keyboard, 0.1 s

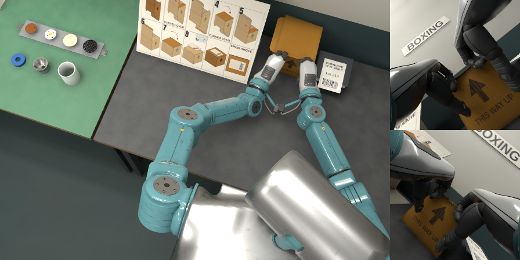R 352 1182 628, 7 72 70, 7 -70 71, 34, tips 15 -17 121, 19 30 88, 3 33 85. L 291 1172 664, 44 47 76, -24 88 -41, 18, tips 11 7 124, 20 -30 91, 11 -21 80. Base. Camera 2102, 0 95 32, 100 0 0

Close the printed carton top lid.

R> z3
